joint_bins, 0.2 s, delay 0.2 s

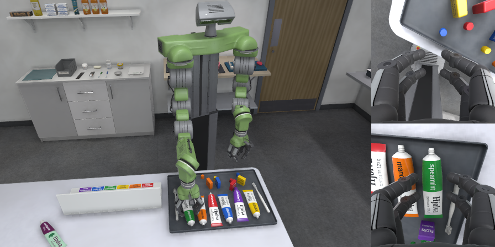R joints 21 7 57 41 44 -124 127, 560 -378 51, 8 -2 -100, -24 -97 0, 45, tips 19 -31 147, 18 30 146, -18 31 146, -18 -31 146. L joints -34 -24 78 63 70 -159 -160, 394 -13 100, 0 0 -100, 11 -99 0, 25, tips 19 20 146, 18 -20 146, -18 -21 147, -18 20 146. Torso joints 784. Base. Camera 1247 -691 1005, -77 34 -55, 41 91 -1

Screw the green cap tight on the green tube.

128 128 125 129 124 133 126 92 128 128 128 128 128 128 128 128 128 128 128 128 128 128 128 128 128 128 128 51 128 128 128 128 128 128 128 128 128 128 128 128 128 128 128 128
